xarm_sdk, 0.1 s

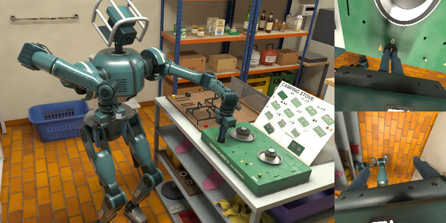R 387 -304 1036, 0 0 -100, 0 -100 0, 110. L 545 227 916, -5 1 -100, 94 -35 -5, 7. Base. Camera 1228 -849 1662, -63 63 -45, 69 72 4
right.set_servo_cartesian([387.3, -304.3, 1036.0, -180.0, -0.1, 0.0])
right.set_gripper_position(850)
left.set_servo_cartesian([545.1, 226.7, 916.2, -177.4, 0.6, 69.8])
left.set_gripper_position(54)
base.move(0.0, 0.0, 0.0)

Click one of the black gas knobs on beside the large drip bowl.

right.set_servo_cartesian([388.8, -304.0, 1036.1, -180.0, 0.0, 0.0])
left.set_servo_cartesian([545.0, 226.8, 914.2, -177.0, 0.8, 69.8])
left.set_gripper_position(0)
base.move(0.2, -0.1, 0.0)
